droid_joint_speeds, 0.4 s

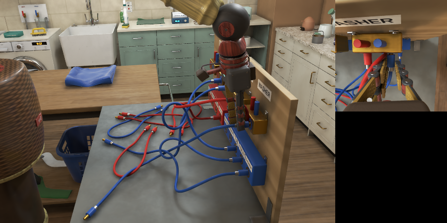R joints 22 63 7 49 13 56 -29, 829 -267 266, 17 13 -98, 3 -99 -13, 16. Torso joints 478. Base. Camera 592 -995 664, 6 90 -44, 100 -8 -4

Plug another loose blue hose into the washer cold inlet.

[-0.14, -0.14, 0.09, 0.15, -0.44, -0.35, 0.33, 1.00, 0.000, 0.000, 0.000, -0.002]
